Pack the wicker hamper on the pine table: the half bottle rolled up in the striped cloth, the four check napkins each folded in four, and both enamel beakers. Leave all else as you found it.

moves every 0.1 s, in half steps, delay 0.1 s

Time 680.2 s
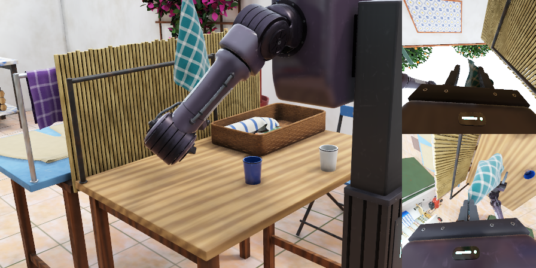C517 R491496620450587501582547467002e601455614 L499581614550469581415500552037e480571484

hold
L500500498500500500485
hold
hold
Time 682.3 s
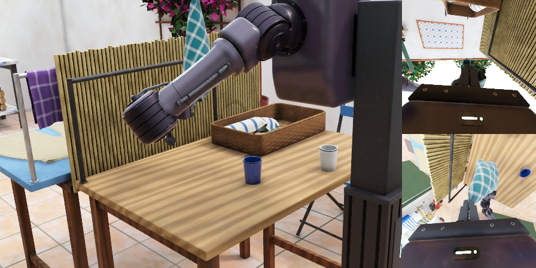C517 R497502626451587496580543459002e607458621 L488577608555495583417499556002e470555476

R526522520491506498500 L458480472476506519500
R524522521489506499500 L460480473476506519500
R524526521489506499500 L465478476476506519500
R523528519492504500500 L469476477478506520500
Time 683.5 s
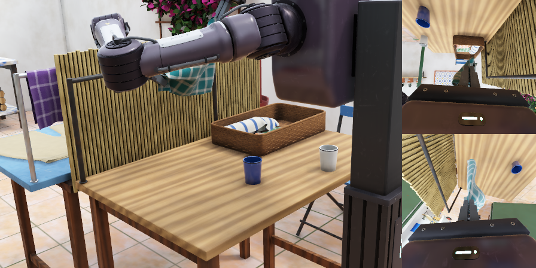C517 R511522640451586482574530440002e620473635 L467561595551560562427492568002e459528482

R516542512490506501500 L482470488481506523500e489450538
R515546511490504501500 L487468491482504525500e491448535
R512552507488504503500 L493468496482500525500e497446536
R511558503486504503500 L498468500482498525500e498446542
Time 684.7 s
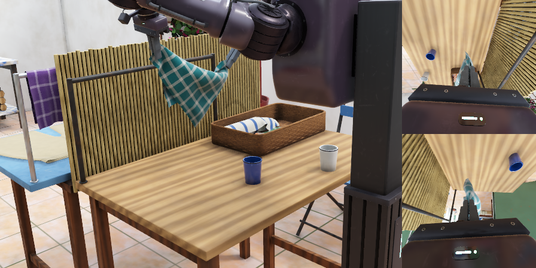C517 R517561644444574463567514427002e630496646 L464541596506596528433483572002e463487503

R489566474486506503500 L515492511489498515500e528456538
R486564471487506505500 L516494512491498513500e531458540
R486564469487506505500 L518494514493498512500e534462537
R486564471487506505500 L520494513493498512500e537464538
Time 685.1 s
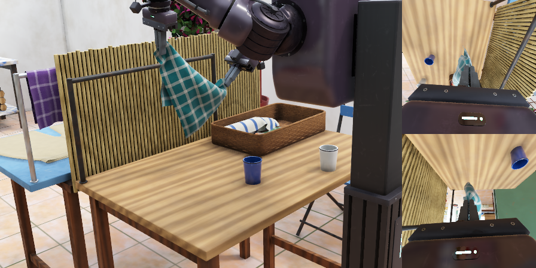C517 R515576638440567456564508424002e628505648 L467539599494598520433481572002e469477511

R486562471487504505500 L519494511492496510500e535468540
R487560472487504505500 L518494512492496510500e533474539
R488546478488504503500 L513496509494498510500e529480532
R494530483492504502500 L507496504498500507500e522484523
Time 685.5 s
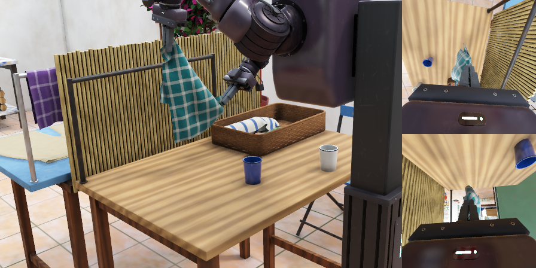C517 R512590633436560452561502421002e625513650 L471538602485598514433480572002e477470518

R497514488 L504496499499500502500
hold
hold
hold
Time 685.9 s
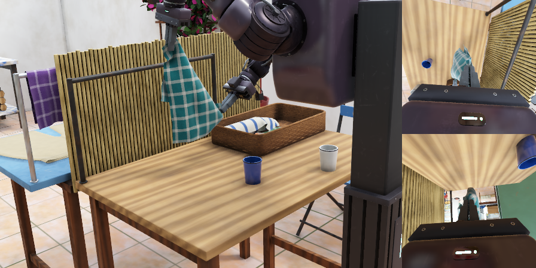C517 R511594631435558451560500420002e623516650 L472537603482598512434479572002e480467521

hold
hold
R500498498
hold
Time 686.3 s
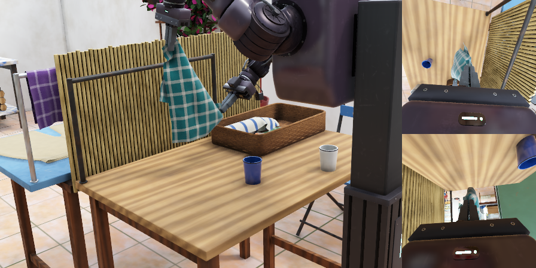C517 R511594631435558451560500420002e623516650 L472537604482598512434479572002e480467521

hold
R499498496
hold
L499500496
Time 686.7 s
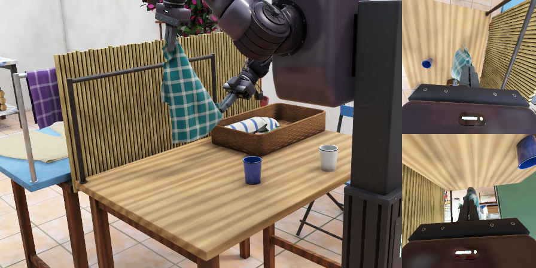C517 R510594631435558451560500420002e623516650 L472537603482598512434479572002e480467521

hold
hold
hold
R499500496500500500510
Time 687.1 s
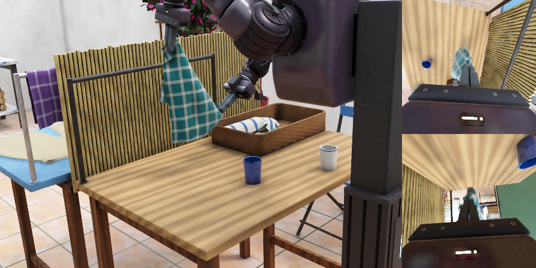C517 R510594631435558451560500420002e623516650 L472538603482598512434479572002e480468521

R499502496500500500519
R499502496
R501502496500500500535
R506502499
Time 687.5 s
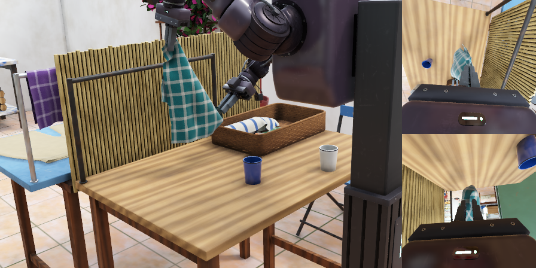C517 R510595631435558451560499420021e623516650 L472538603482598512434479572002e480468521

R513500501500502502512
R519496503
R524492506499504502500
R526490506497506505500
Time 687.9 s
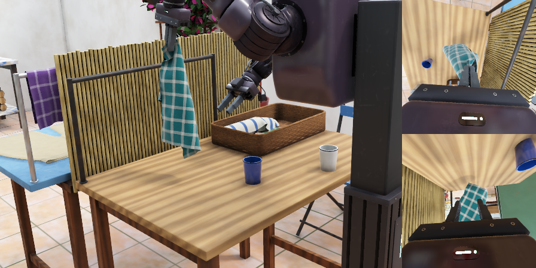C517 R513595632434557452559500419040e626517650 L472538603482598512434479572002e480468521

R526492506497508505500
R521494503497506505500
R515494500497504505500
R506496499
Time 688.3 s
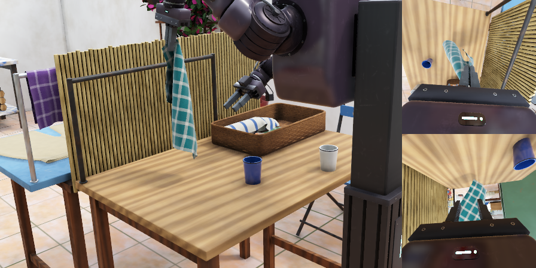C517 R519593633429553454555500416040e634517648 L472538603482598512434479572002e480468521

hold
hold
hold
hold
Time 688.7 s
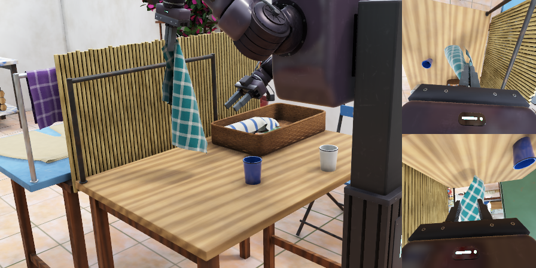C517 R519593633429553454554500416040e635518648 L472538603482598512434479572002e480468521

hold
hold
hold
hold
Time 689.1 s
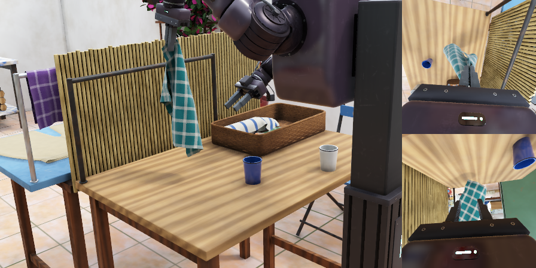C517 R519593633429553454554500416040e635518648 L472538603482598512434479572002e480468521

hold
hold
hold
hold
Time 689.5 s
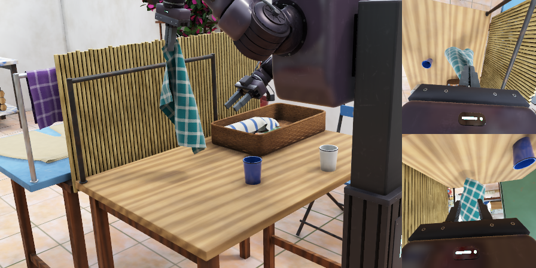C517 R519593633429553454554500416040e635518648 L472538603482598512434479572002e480468521

hold
hold
hold
hold
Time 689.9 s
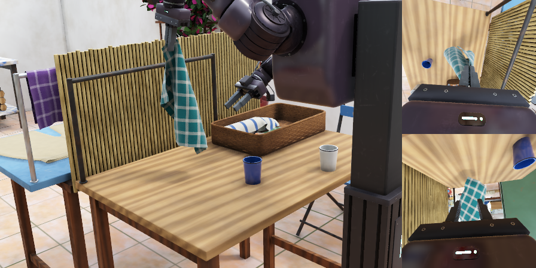C517 R519593633429553454554500416040e635518648 L472538603482598512434479572002e480468521

hold
hold
hold
hold
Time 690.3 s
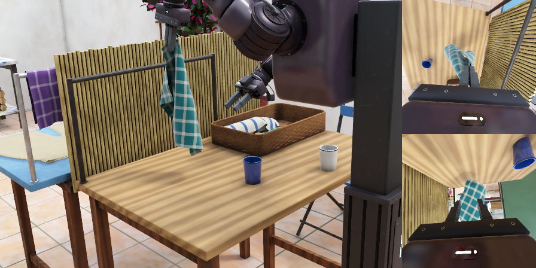C517 R519593633429553454554500416040e635518648 L472538603482598512434479572002e480468521

hold
hold
hold
hold
